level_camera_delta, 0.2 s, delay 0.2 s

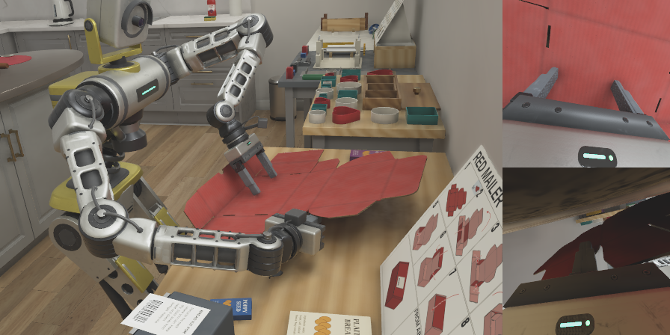R 110 514 892, 54 14 83, -84 0 54, 0. L 4 540 1142, 49 84 -24, -43 0 -90, 99. Base. Camera 570, -2 40 92, 100 5 0

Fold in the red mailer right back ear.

R500500500500500500501 L500520500500499500500 B500500500
